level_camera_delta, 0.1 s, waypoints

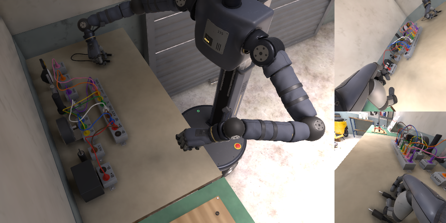R -344 1209 1184, 44 90 1, 2 0 -100, 11, tips 18 29 106, 17 65 108, 7 43 74, -10 40 66, -22 39 60. L 73 1023 547, -30 95 -10, 94 28 -18, 12, tips 18 -28 107, 17 -65 108, 6 -44 75, -10 -40 66, -21 -39 59. Base. Camera 1214, 0 82 57, 100 0 0

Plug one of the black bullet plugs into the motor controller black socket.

R501510500500499500499t500500500i500500500m500500500r500500499l500500500 L500500500500500500499t500500500i500500500m500500500r500500500l501500499 B500500500
